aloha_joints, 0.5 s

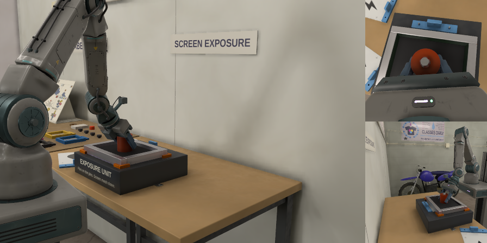R joints -25 34 19 125 51 -26 140, 498 311 118, 59 22 -78, 35 -94 0, 56. Torso joints 572. Camera -105 -836 446, 59 79 -19, 80 -60 1
[-0.428, 0.592, 0.324, 2.188, 0.899, -0.454, 2.449, 0.51, 0.572]

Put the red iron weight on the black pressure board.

[-0.429, 0.594, 0.324, 2.186, 0.899, -0.454, 2.448, 0.71, 0.572]
